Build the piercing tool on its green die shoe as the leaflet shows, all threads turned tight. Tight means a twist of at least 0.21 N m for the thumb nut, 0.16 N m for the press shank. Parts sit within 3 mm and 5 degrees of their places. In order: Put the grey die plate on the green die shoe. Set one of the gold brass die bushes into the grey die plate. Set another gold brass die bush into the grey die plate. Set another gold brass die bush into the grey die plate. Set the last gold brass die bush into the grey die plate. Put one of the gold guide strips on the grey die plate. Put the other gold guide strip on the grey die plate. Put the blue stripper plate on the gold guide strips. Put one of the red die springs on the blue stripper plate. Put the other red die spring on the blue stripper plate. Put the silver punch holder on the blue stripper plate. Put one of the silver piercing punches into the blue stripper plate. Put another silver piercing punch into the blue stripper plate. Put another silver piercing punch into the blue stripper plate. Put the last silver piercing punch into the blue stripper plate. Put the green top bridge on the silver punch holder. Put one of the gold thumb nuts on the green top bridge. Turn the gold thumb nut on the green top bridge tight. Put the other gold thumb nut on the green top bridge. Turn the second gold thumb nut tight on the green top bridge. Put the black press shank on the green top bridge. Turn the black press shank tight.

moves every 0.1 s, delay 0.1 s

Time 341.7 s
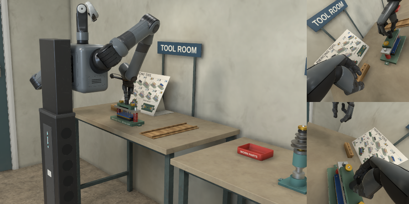C512 R457615806499600500519500598014t510528623i524557624m506560625r486543556e492499737 L407599861500600500402500479018t517471624i525436625m506436625r487460567e320588806

hold
Rt517539483m500478488
hold
Rt509521494i499491496m500488495
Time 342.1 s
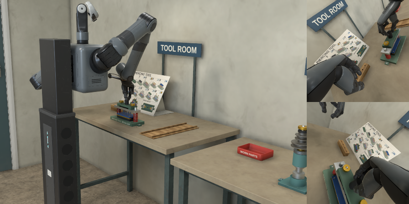C512 R457615806500600500528500596014t510528623i524557624m506560625r486543556e490498739 L407599861500600500402500479018t517471624i525436625m506436625r487460567e320588806

R501498499t499500500i500499500m500499500
Rt500499500i500501500m500501500
Rt500499500i500501500m500501500
Rt501499499i500502499m500502499
Rt501498499i500502499m500502499
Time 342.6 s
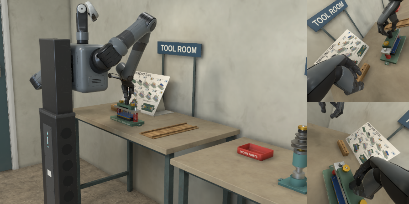C512 R458615806500600500529500596019t509525623i525559625m506562626r486543556e490497738 L407599861500600500402500479018t517471624i525436625m506436625r487460567e320588806

Rt503494500i501510500m500509499r500498504
Rt505494501i501514500r500497506
Rt505498501r500497507
Rt504501501i500504500r500499506
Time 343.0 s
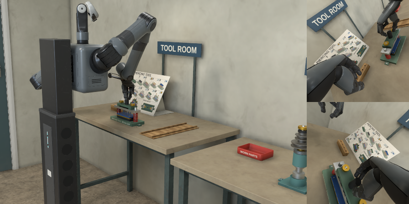C512 R458615806500600500529500596032t512521623i525568624m506569625r487541560e490497738 L407599861500600500402500479018t517471624i525436625m506436625r487460567e320588806

Rr500500504
R499499500r500500503
Ri500499500
Rt501500500r500500501
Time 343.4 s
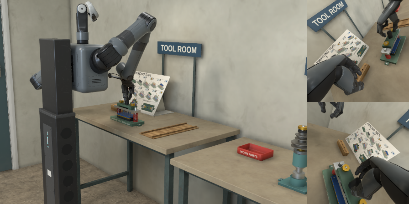C512 R458615806500600500529500596034t516522624i526572624m506572625r487540566e490497738 L407599861500600500402500479018t517471624i525436625m506436625r487460567e320588806

R500500500
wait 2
R500490500t500494500i500505500m500506500
R501479499t500489500i501511500m500511500
R507470495t500488500i501512500m500512500e491474478
